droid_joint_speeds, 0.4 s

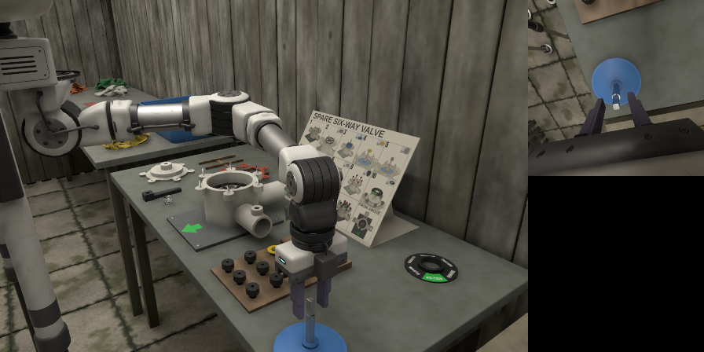R joints 24 91 95 89 89 85 -14, 450 -521 865, -1 0 -100, 99 -15 -1, 40. Torso joints 637. Base. Camera 50 -892 1310, 60 72 -37, 76 -65 -3

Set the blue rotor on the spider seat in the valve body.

[0.00, 0.00, 0.00, 0.01, 0.00, 0.00, 0.00, 1.00, 0.000, 0.000, 0.000, 0.000]
